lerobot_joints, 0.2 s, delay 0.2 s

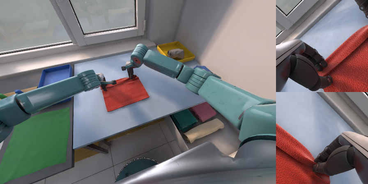R joints 71 25 -58 80 39 -73 43, 655 -142 730, -12 4 -99, 99 6 -12, 0, tips 15 37 126, 21 52 126, 5 52 126. L joints 87 19 -91 89 33 -68 82, 623 33 732, 6 -7 -100, -100 2 -6, 24, tips 15 -27 124, 21 -66 126, 4 -66 125. Torso joints 164. Base. Head -20 54. Camera 202 -25 1205, 55 -20 -81, -34 -94 0
{"right_j1.pos": 71.0, "right_j2.pos": 24.9, "right_j3.pos": -58.1, "right_j4.pos": 79.6, "right_j5.pos": 38.7, "right_j6.pos": -73.2, "right_j7.pos": 42.6, "right_grip.pos": 0, "right_thumb_x.pos": 15.2, "right_thumb_y.pos": 36.8, "right_thumb_z.pos": 125.8, "right_index_x.pos": 20.7, "right_index_y.pos": 51.6, "right_index_z.pos": 126.0, "right_middle_x.pos": 4.5, "right_middle_y.pos": 51.7, "right_middle_z.pos": 125.9, "left_j1.pos": 86.6, "left_j2.pos": 19.4, "left_j3.pos": -91.2, "left_j4.pos": 89.0, "left_j5.pos": 32.7, "left_j6.pos": -68.5, "left_j7.pos": 81.7, "left_grip.pos": 25, "left_thumb_x.pos": 15.2, "left_thumb_y.pos": -27.5, "left_thumb_z.pos": 124.0, "left_index_x.pos": 21.0, "left_index_y.pos": -66.2, "left_index_z.pos": 125.5, "left_middle_x.pos": 3.9, "left_middle_y.pos": -66.0, "left_middle_z.pos": 125.3, "t1.pos": 164.5, "forward.pos": 0.0, "left.pos": 0.0, "turn_left.pos": 0.0, "pan.pos": -20.1, "tilt.pos": 54.5}

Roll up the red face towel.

{"right_j1.pos": 70.7, "right_j2.pos": 25.2, "right_j3.pos": -58.1, "right_j4.pos": 80.3, "right_j5.pos": 38.5, "right_j6.pos": -73.4, "right_j7.pos": 43.0, "right_grip.pos": 0, "right_thumb_x.pos": 16.4, "right_thumb_y.pos": 57.9, "right_thumb_z.pos": 118.8, "right_index_x.pos": 19.6, "right_index_y.pos": 37.8, "right_index_z.pos": 121.1, "right_middle_x.pos": 4.8, "right_middle_y.pos": 45.7, "right_middle_z.pos": 123.0, "left_j1.pos": 86.6, "left_j2.pos": 19.3, "left_j3.pos": -91.2, "left_j4.pos": 89.0, "left_j5.pos": 32.8, "left_j6.pos": -68.5, "left_j7.pos": 81.7, "left_grip.pos": 24, "left_thumb_x.pos": 15.1, "left_thumb_y.pos": -27.6, "left_thumb_z.pos": 123.9, "left_index_x.pos": 21.0, "left_index_y.pos": -66.1, "left_index_z.pos": 125.5, "left_middle_x.pos": 4.9, "left_middle_y.pos": -67.0, "left_middle_z.pos": 124.3, "t1.pos": 164.4, "forward.pos": 0.0, "left.pos": 0.0, "turn_left.pos": 0.0, "pan.pos": -20.1, "tilt.pos": 54.5}
